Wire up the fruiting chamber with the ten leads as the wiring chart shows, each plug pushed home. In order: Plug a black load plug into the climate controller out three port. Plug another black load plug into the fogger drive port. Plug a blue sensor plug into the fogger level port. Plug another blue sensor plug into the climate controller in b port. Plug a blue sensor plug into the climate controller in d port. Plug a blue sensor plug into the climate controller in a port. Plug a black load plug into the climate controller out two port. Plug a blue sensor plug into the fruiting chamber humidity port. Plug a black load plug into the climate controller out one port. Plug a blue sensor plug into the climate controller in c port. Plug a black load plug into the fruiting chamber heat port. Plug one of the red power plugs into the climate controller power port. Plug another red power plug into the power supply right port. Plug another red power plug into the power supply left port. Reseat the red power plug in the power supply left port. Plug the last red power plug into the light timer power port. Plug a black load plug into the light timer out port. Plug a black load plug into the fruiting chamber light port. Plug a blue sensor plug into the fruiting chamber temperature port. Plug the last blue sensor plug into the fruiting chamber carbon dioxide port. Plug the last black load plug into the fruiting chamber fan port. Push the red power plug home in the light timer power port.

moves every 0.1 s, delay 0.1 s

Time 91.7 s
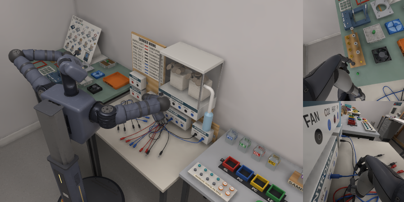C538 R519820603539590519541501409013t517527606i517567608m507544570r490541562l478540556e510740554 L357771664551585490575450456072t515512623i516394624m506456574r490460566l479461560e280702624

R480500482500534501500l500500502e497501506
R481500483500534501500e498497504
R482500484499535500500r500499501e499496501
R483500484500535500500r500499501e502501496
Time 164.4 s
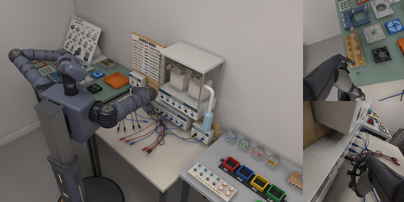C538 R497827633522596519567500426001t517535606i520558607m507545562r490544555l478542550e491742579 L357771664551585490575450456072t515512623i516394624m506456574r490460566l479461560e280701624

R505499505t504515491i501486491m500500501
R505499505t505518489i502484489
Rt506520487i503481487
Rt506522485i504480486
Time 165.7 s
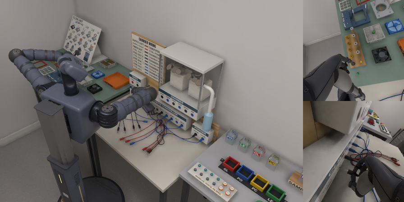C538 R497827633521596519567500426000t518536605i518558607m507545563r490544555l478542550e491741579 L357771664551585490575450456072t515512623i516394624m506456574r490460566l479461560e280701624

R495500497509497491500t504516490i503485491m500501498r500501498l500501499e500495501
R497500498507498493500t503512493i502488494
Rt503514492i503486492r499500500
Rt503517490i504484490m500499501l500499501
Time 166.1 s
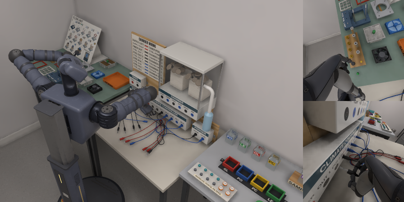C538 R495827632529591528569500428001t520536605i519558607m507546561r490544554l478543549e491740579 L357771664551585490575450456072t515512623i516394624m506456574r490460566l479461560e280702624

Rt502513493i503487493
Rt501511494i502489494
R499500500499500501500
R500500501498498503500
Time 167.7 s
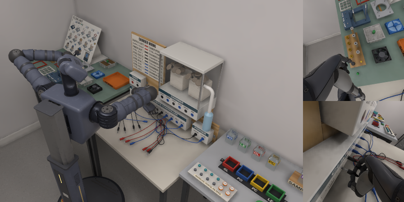C538 R498827635520595522573500432001t520536605i518558607m507545562r490543556l477542550e492740579 L357771664551585490575450456072t515512623i516394624m506456574r490460566l479461560e280702624

R502500503500501500500
R505500505
R506500505500501500500
R507500506t502514492i503486491l501500500
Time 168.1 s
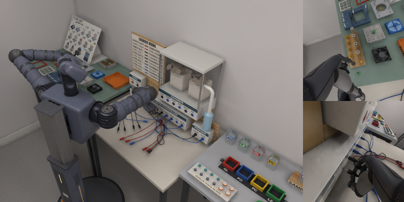C538 R499827635521595522572500431001t519536605i518558607m507545562r490543556l477542550e491740579 L357771664551585490575450456072t515512623i516394624m506456574r490460566l479461560e280702624

R507501506500501500500t502517490i504483489
R507501506500502500500t502519488i504481487
R508500508t503522486i505479485
R510500509501502499500t505524484i506477483
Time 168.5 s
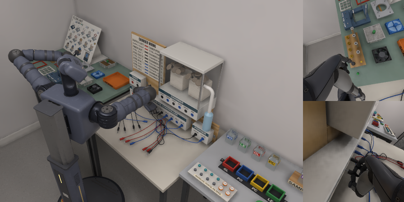C538 R501827637521596521571500430000t518536605i518558607m507545562r490543556l478542550e490741580 L356771664551585490574450456072t515512623i516394624m506456574r490460566l479461560e280702624

R510500509t505525483i506476482
R509500508
R508500506500500500500
Rt504524483
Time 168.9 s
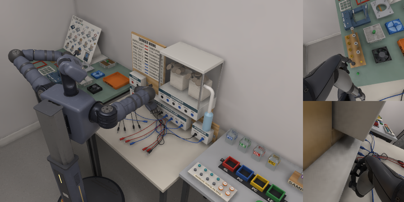C538 R503827639522595521570500428000t517537605i518558607m507545562r490543556l478542550e489742581 L356771664552585490574450456072t515512623i516394624m506456574r490460566l479461560e280702624

hold
hold
R503500502t502513492i503486492
R499500499t501500500i500499500
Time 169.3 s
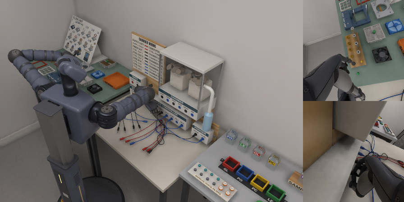C538 R503827639522595521570500428000t517537605i518558607m507545562r490543556l478542550e489743581 L356771664552585490574450456072t515512623i516394624m506456574r490460566l479461560e280702624

R499500499499499501500t500498500i500501500
R498500499t500497500i500502500
R496495497t500496501i500503499
R492489493500501500500
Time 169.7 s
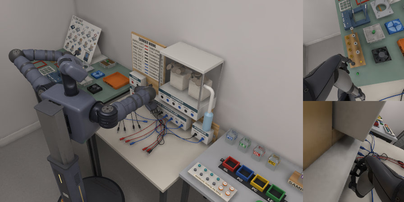C538 R502827639521595521570500429003t517535605i518560608m507545562r490543556l478542550e489742581 L357771664551585490575450456072t515512623i516394624m506456574r490460566l479461560e280702624

R485486487500504500500t500499500
R478487480501507499500t500499500i499501501m500499504r500500503l500499503
R472490478501515498500m500498507r500499504
R468494478501523497500m500498508r500497505l501498506
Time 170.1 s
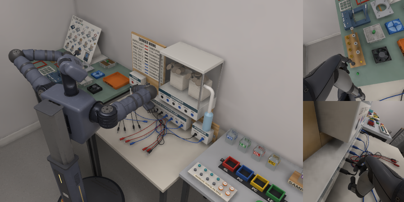C538 R496822633523595521566500425007t517532606i518563607m507545563r490543557l478541551e491738579 L357771664551585490575450456072t515512623i516394624m506456574r490460566l479461560e280702624

R470498483502527497500t500499500i500501500m499499507r500498506l501499503
R475500489502529496500m499501505r500500504
R479501492501531496500r500501503l500500502
R480503492500530496500r500500502
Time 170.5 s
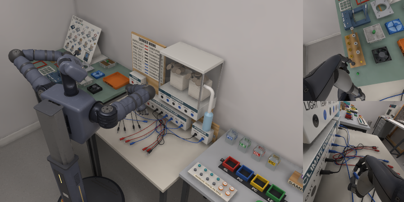C538 R484820626534593513534500406008t517530606i518564608m506543572r490540563l479540556e488741582 L356771664551585490575450456072t515512623i516394624m506456574r490460566l479461560e280702624

R482505493500527496500t500500501m500500501
R484507493500523496500r500499501l500500502
R487508493500518497500r500500501
R490508495500513498500
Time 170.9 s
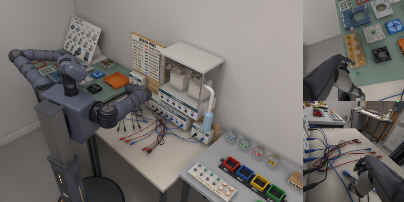C538 R476822622543590497493500400009t517530606i518565608m506543574r490540565l478539558e482747585 L357771664551585490575450456072t515512623i516394624m506456574r490460566l479461560e280702624

R494505497
R498502499500502500500
R500500500
hold
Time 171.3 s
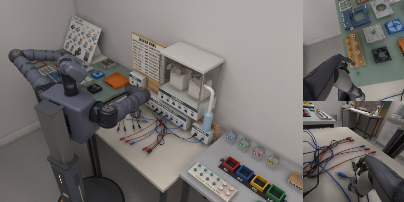C538 R473824620544590491481500402009t517530607i518565608m506543574r490541566l478540559e481750586 L357771664551585490575450456072t515512623i516394624m506456574r490460566l479461560e280702624

R501501500
R508505498
R515511497
R518515496
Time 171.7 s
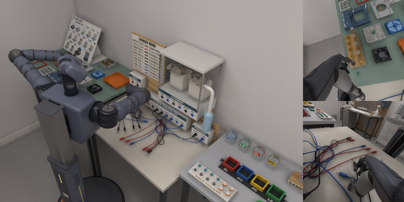C538 R476825620544590491481500402009t517530607i518565608m506543574r490541566l478540559e481750585 L356771664551585490575450456072t515512623i516394624m506456574r490460566l479461560e280702624

R518518496500501500500
R513518498
R507517499
R502513499
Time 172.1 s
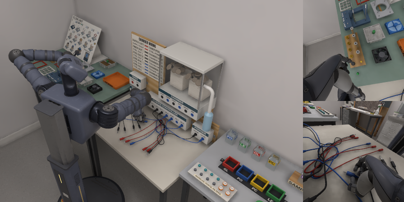C538 R482833619543590491480499402009t517530607i518565608m506543574r490541566l478540559e482754584 L357771664551585490575450456072t515512623i516394624m506456574r490460566l479461560e280702624

R501509499
R500505500
hold
R500501500t500499500
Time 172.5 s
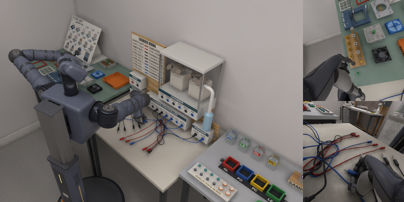C538 R482836619544590491480500402009t518531606i518564608m506543574r490541566l478540559e481756584 L356771664551585490575450456072t515512623i516394624m506456574r490460566l479461560e280702624

Rt500503500i500496500
Rt500504500i501495500
hold
Ri501495500
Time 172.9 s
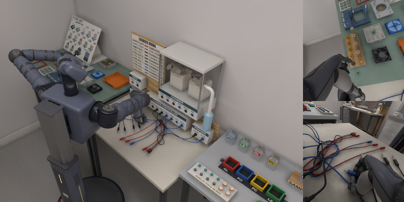C538 R482836619544590491481500402005t518533606i518561608m506543574r490541566l478540559e481756584 L356771664551585490575450456072t515512623i516394624m506456574r490460566l479461560e280702624

Ri500497500
Rt500508496i501490495m500500499r500500499l501500499
Rt502520488i504481487m500500497r500500497l501500498
Rt504527481i506475480
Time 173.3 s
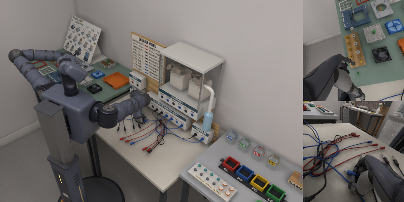C538 R483836619544590491481500402001t518534606i518558607m506543573r490541566l479540559e481756584 L357771664551585490575450456072t515512623i516394624m506456574r490460566l479461560e280702624

Rt503525483i505477483m500500497r500500497l501500497
Rt503521487i505480487m500500497r500500497
Rt502517490i504483490m500500497l500500498
Rt501513493i503486493m500500497r499500497l500500498
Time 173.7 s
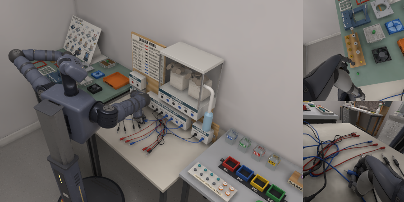C538 R482836619544590491481500402000t518536606i518558607m506543569r491540562l479540555e481757584 L357771664551585490575450456072t515512623i516394624m506456574r490460566l479461560e280702624

Rt501515491i503484491m500500497l500500498
R500499500t502520488i504481488m500500497r500500497l500501498
R501492500t503522485i505478485m500500497r500501497l500501498
R502482499l500501498
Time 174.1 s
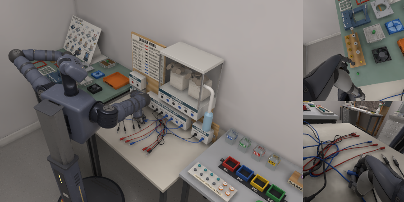C538 R482836619543590491481500402000t518535606i519558608m506543565r490540559l479540553e481756584 L357771664551585490575450456072t515512623i516394624m506456574r490460566l479461560e280702624

R507471496t502518489i503482489m500501497r500501497l500501498
R512465492500499500500t502514492i503486492l500501498e518469493
R515469491500498500500t501513493r500501499e516466493
R514477492m500501500r499502500e513476492
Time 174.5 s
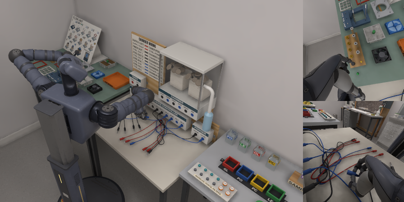C538 R486823617544590492482500402001t518535606i518557608m506544562r490541556l478542550e487748582 L357771664551585490575450456072t515512623i516394624m506456574r490460566l479461560e280702624

R508488495e508488493
hold
Ri503487492
R500500500l500500501 L500500500
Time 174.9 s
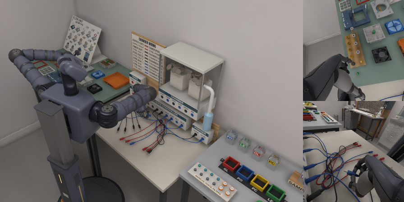C538 R489819615543590492483500402001t517535606i518557608m506545562r490543556l478542550e491741580 L357771664551585490575450456072t515512623i516394624m506456574r490460566l479461560e280701624

R501499499500499500500
R507496494500496500500
R514493489500493500500
R521489482500490500500
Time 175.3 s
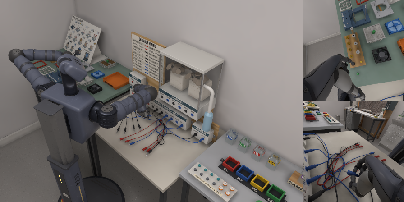C538 R491818613544590494487500401001t517535606i518557608m506545562r489543556l478542551e492740579 L357771664551585490575450456072t515512623i516394624m506456574r490460566l479461560e280701624

R528486476500487501500
R532483473500485501500t502515491i503485491
R534482471500483501500t502514492i503487492
R536482470500483500500
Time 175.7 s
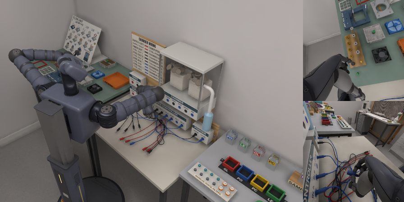C538 R503811603543590503507500400001t517535606i519557608m506545562r489543556l478542551e502732567 L357771664551585490574450456072t515512623i516394624m506456574r490460566l479461560e280701624

R536482470500483500500
R535481470499483501500
R535481470499483501500
R536482470499483500500
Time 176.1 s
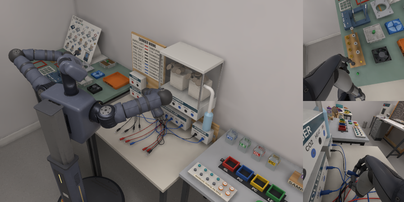C538 R519803591539591514533500406001t518535606i518557608m506545562r489543556l478542551e512724547 L357771664551585490574450456072t515512623i516394624m506456574r490460566l479461560e280701624

R536482470499483500500
R537482473500483500500e507502437
R538482476500484500500e504515436
R539484482499486500500t501515491i503485491e500517448
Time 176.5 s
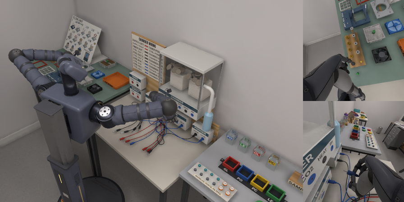C538 R534796579534591524556501417001t518535606i518557608m506545562r489543556l478542551e516721521 L357771664551585490574450456072t515512623i516394624m506456574r490460566l479461560e280701624

R538488489499488500500t502518489i504483489e497512464
R533491498500491499500t502521487i504481487e498509479
R527493502500495499500t503523485i505478485e499504492
R520497504i505479485
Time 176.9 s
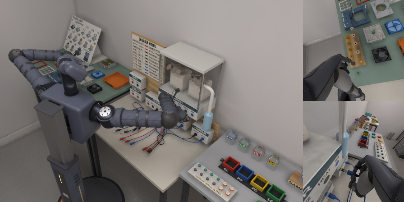C538 R550791575529591528568500427001t517535606i519557608m506545562r489543556l478542551e516727504 L357771664551585490575450456072t515512623i516394624m506456574r490460566l479461560e280701624

R513499504500499500500t503520487i504481487r500500499
R507499502t502516491i503485491m500500499r500501498l500501499
Rt502513492i503487492r500501499
Rl501500500
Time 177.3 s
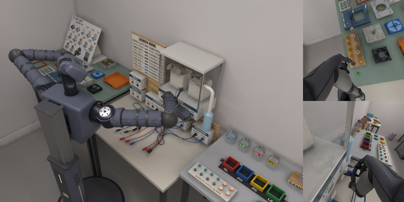C538 R555790577529592528570500428001t517535606i519557608m506545562r490543556l478542551e516727504 L357771664551585490575450456072t515512623i516394624m506456574r490460566l479461560e280701624

Rm500500501
hold
hold
R501501501499502501500
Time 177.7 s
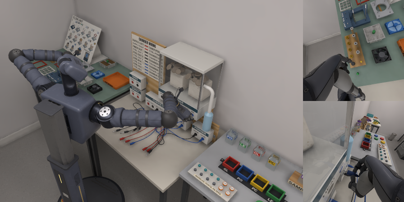C538 R555790577529591528570500428002t518535606i518557608m506545562r490544555l478542550e516727504 L357771664551585490575450456072t515512623i516394624m506456574r490460566l479461560e280701624

R502501503498504501500
R503501504
R503500503
R503500502
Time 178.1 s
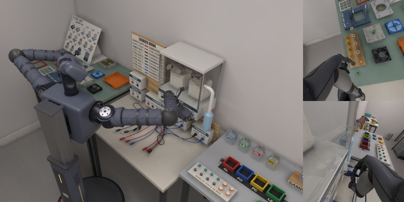C538 R556791578529592526567499426002t518535606i518557608m506545563r490544555l478542550e516726508 L357771664551585490575450456072t515512623i516394624m506456574r490460566l479461560e280701624

R503499502501500499500
R504499503502499498500
R503499503
R502499502501499499500t501515492i503486492r500499500
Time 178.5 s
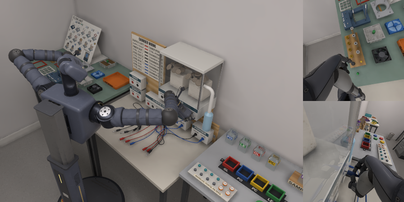C538 R557791579530591527567500426002t518535606i518557608m506545563r490544555l478542550e516726508 L357771664551585490575450456072t515512623i516394624m506456574r490460566l479461560e280701624

Rt502518489i504483489
Rt502521487i504481487
Rt503523485i505479485
Rt504525482i506477482
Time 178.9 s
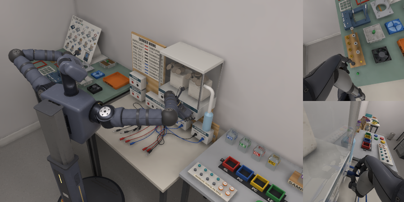C538 R557791579531591528568500426001t517535606i518557608m506545563r490543556l478542551e516726508 L357771664551585490575450456072t515512623i516394624m506456574r490460566l479461560e280701624

Rt504528480i506475480
R501500502
R502500504502499499500t504527480
R504499506503499498500i506474479
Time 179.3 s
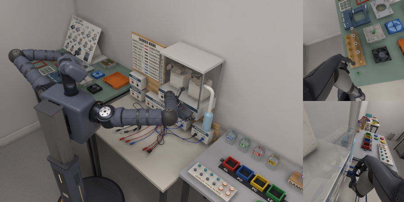C538 R558791579531591528568500426000t517536606i518558608m506545563r490543556l478542551e516726508 L357771664551585490575450456072t515512623i516394624m506456574r490460566l479461560e280701624

R504499507501499498500
R505499509500498499500
R506499510
R506499510
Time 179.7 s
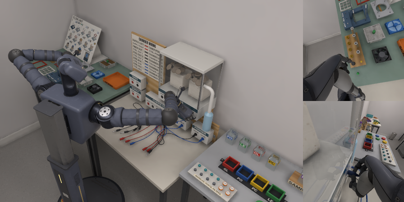C538 R559791581532590530569500427000t517536606i518558608m506545563r490543556l478542551e517727509 L356771664551585490574450456072t515512623i516394624m506456574r490460566l479461560e280701624

hold
R505499509 L501501502
hold
hold
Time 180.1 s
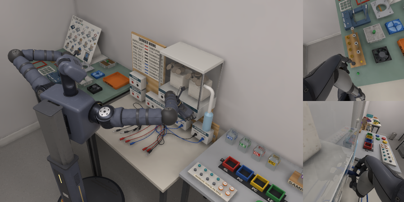C538 R559791581532590530569500427000t515537605i518558608m506545563r490543556l478542551e517727510 L356771664552585490574450456072t515512623i516394624m506456574r490460566l479461560e280702624

R502500504t505520487i505478486
R499500501500499500500t502507496i502491496
R498501500t500499500i500501500
R498499500t499498500i500502500 L501500501
R494495498t499497500i499503500
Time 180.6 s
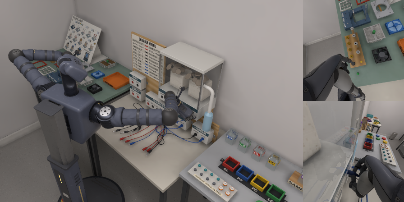C538 R559791581532590530569500427002t517536606i519559608m506545563r490543556l478542551e517727509 L356771664551585490575450456072t515512623i516394624m506456574r490460566l479461560e280702624

R488491495500497500500t499496500i499503500
R476493493500491500500t501496500i500503499m500499505r500498504l500498504
R463499491500484500500t501496501i500503499m500498507r500499504l500499503 L500500499
R453508494501477502500i500502499m500498507r500498507l501498506
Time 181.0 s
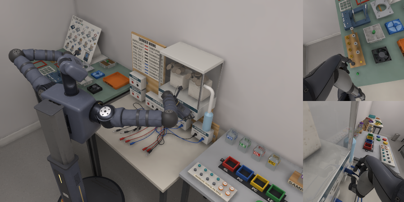C538 R553788579530590532573500432008t516531606i518564609m506545564r490542556l478541551e516727504 L357771664551585490575450456072t515512623i516394624m506456574r490460566l479461560e280701624

R448514500503471505500t501499501m500500506l501499503 L499500500
R448517504503469508500m500500505r500500503
R450517507503468510500t501500500i500499500r500500502l500500502 L500500500
R452516509503468512500m500500502r500500502
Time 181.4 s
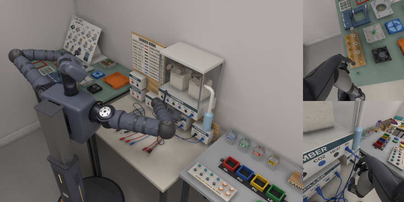C538 R531793579509590543594507466011t517529607i518566608m506543572r490541563l479539556e512733489 L357771664551585490575450456072t515512623i516394624m506456574r490460566l479461560e280701624

R453516509501468512500r500500502
R453516510500468511500r500500502l500500502
R452517511499468510500
R451518511498467507500
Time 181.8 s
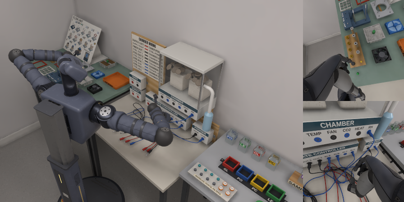C538 R511799582478588542597521507010t517529607i518565608m506543574r490541565l478539558e509736482 L357771664551585490575450456072t515512623i516394624m506456574r490460566l479461560e280701624

R449518512499466504500l501500500
R449517512501467500500
R450517511504467496500
R451517511507468493500
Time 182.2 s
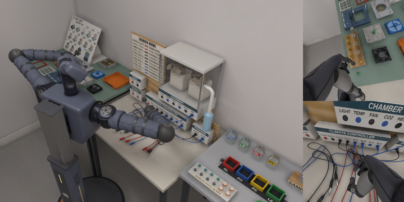C538 R486808587453586520577529557010t518529607i518565608m506543574r490541566l479539559e512735489 L357771664551585490575450456072t515512623i516394624m506456574r490460566l479461560e280701624

R453517510510470492500e508510527 Le500499500
R452517510512470493500e506516526
R451518509512470495500e504522527
R454519509510471497500e502525529
